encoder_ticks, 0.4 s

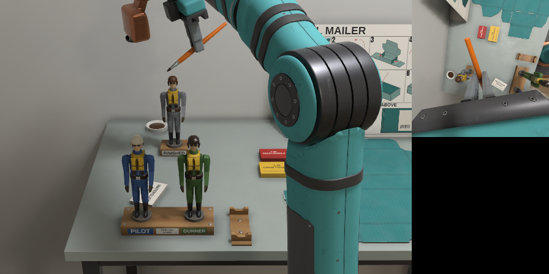R joints 16 2 81 -15 94 -90, 640 -232 320, -4 -27 -96, -96 29 -4, 10. Base. Camera -282 534 718, 67 -58 -46, -65 -76 0
2235,2074,2973,1872,3114,1019,10,0,0,2048

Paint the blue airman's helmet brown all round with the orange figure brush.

2255,2197,2888,1879,3083,1140,0,0,0,2048
